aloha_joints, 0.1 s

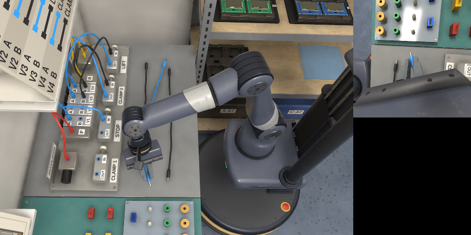R joints -15 29 77 25 78 80, 477 211 69, -14 39 -91, 94 33 0, 11. Torso joints 301. Base. Camera 426 545 1073, -4 -48 -88, -100 1 4
[-0.269, 0.500, 1.337, 0.437, 1.360, 1.398, 0.10, 0.301, 0.000, 0.000, 0.000]

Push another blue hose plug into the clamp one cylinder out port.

[-0.325, 0.550, 1.192, 0.271, 1.439, 1.394, 0.00, 0.301, 0.000, 0.000, 0.000]
